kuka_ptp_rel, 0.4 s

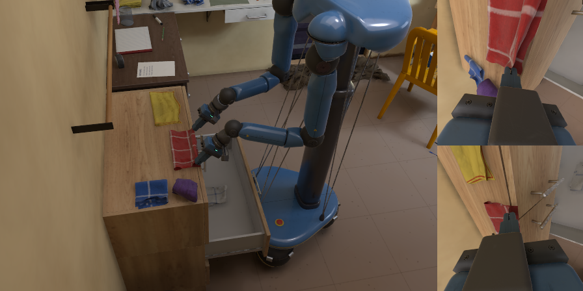R joints -27 -9 107 -21 -61 121, 495 -79 833, 67 0 -74, -74 -1 -67, 1. L joints -16 -10 108 -13 -58 -71, 511 137 832, 67 0 -74, -74 0 -67, 2. Torso joints 691. Base. Camera 643 1333 2124, -13 -70 -71, -98 17 1

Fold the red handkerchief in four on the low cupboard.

R: PTP_REL {A1 0.02, A2 0.02, A3 -0.05, A4 0.04, A5 0.04, A6 -0.02}
R: GRIP(17.9)
L: PTP_REL {A1 0.01, A2 0.02, A3 -0.06, A4 0.03, A5 0.01, A6 -0.01}
L: GRIP(16.1)
